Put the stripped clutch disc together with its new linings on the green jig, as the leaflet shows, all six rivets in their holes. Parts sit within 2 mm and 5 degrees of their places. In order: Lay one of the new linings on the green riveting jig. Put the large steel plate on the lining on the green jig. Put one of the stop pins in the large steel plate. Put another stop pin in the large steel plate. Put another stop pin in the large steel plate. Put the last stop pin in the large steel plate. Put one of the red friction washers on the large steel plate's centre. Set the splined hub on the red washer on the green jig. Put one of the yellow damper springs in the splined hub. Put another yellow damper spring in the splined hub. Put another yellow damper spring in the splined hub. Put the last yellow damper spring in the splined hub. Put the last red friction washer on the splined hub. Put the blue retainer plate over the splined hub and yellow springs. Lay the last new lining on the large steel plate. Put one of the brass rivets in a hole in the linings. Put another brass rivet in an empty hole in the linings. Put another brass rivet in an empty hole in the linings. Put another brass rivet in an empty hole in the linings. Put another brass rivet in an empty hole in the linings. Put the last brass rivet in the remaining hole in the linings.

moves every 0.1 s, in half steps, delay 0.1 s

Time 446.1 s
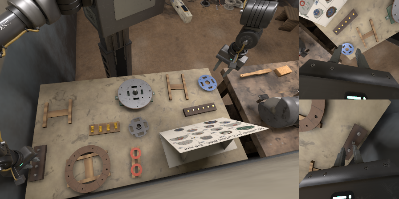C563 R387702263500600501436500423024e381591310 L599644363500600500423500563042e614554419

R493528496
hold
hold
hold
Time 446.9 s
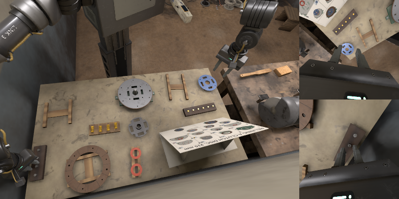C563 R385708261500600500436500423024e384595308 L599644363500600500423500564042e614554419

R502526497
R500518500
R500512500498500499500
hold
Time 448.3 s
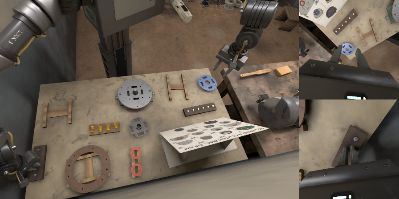C563 R385714261500600500436500423010e388600307 L599644363500600500423500563042e614554419

R500472500
R501460503
R506440506
R514424515
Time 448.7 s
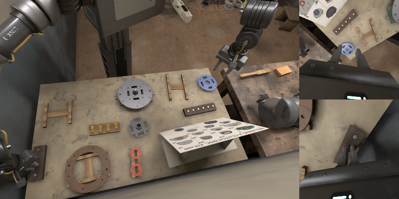C563 R385707261500600500436500423010e385596308 L599644363500600500423500563042e614554419

R542428539
R571444565
R589466581
R595482586
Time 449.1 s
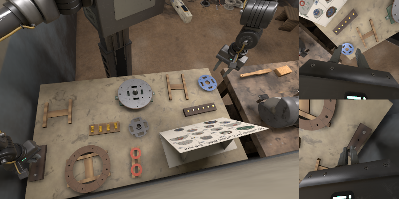C563 R395694270500600499436499423010e375588314 L599644363500600500423500564042e614554419

R600494587
R600500587
R599502589e527500479
R597502588
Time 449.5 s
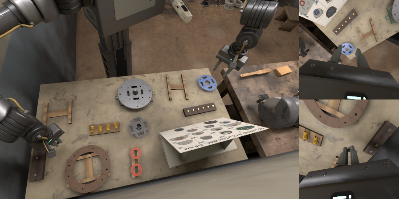C563 R415693287500600499436499423010e374587315 L599644363500600500423500563042e614554419

R597500588
R597500588
R597500588
R598500586e595516449
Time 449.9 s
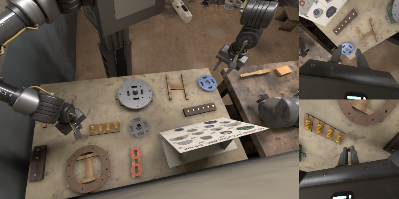C563 R435693305500600499436499423010e382588309 L599644363500600500423500563042e614554418

R597500588
R596498585
R595500586
R595500586
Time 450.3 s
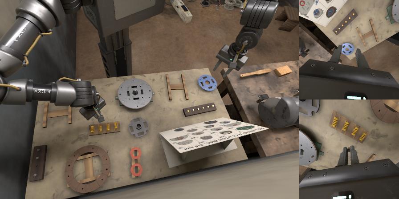C563 R454693322500600499436500423010e403593299 L599644363500600500423500564042e614554418

R595500586e670524480
R598500586e681520493
R598502586
R594506585
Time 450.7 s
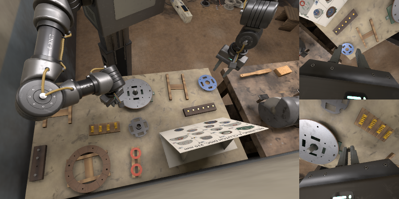C563 R474693340500600500436500423010e437598294 L599644363500600500423500563042e614554418

R582524574
R563544558
R538552534
R517546515
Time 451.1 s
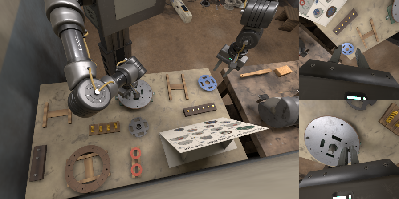C563 R489699354500600500436500423010e465606301 L599644363500600500423500563042e614554419

R501530503
hold
R500500500
hold
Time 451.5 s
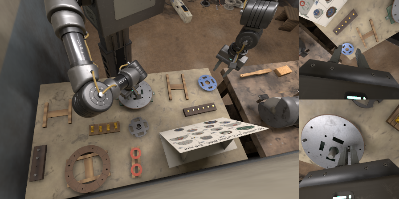C563 R490704354500600500436500423010e467612304 L599644363500600500423500564042e614554419

hold
hold
hold
R498504499
